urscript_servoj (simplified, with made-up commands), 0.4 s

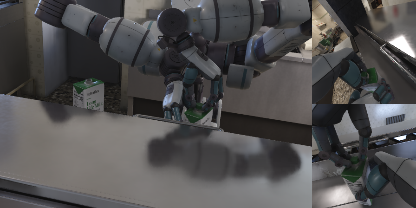R joints -22 143 69 138 49 -68 154, 626 57 119, 27 61 -74, 92 -39 1, 84, tips 21 3 153, 29 108 156, 6 107 155. L joints 167 23 -108 106 113 -115 159, 633 69 217, 1 -1 -100, -5 -100 1, 18, tips 21 -38 153, 30 -77 155, 6 -77 154. Torso joints 274. Camera 1692 130 689, -89 -16 -42, -21 97 8
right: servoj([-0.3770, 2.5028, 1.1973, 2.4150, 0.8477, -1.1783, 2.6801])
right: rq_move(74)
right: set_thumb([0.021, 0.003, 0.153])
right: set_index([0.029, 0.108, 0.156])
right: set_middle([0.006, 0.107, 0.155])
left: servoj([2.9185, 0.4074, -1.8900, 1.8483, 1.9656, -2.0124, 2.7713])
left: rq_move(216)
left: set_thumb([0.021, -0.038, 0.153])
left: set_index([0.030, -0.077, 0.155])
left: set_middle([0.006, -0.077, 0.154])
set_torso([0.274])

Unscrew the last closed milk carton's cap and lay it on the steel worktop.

right: servoj([-0.3797, 2.5044, 1.1967, 2.4123, 0.8473, -1.1773, 2.6813])
right: rq_move(106)
right: set_thumb([0.021, 0.017, 0.154])
right: set_index([0.029, 0.107, 0.156])
right: set_middle([0.007, 0.097, 0.154])
left: servoj([2.9579, 0.3995, -1.9101, 1.8253, 1.9945, -2.0068, 2.7409])
left: rq_move(248)
left: set_thumb([0.023, -0.049, 0.150])
left: set_index([0.030, -0.070, 0.153])
left: set_middle([0.006, -0.075, 0.154])
